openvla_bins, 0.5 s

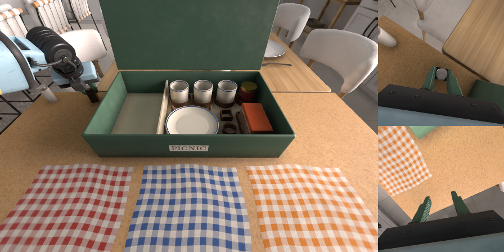R 440 -30 304, 0 66 75, 27 -72 64, 50. L -363 -131 578, -16 27 95, 94 -26 24, 25. Base. Head 0 48. Camera 392, 0 -67 -74

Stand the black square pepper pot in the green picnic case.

128 128 128 128 128 128 115 128 111 110 128 128 128 0 128 128 128 128 128
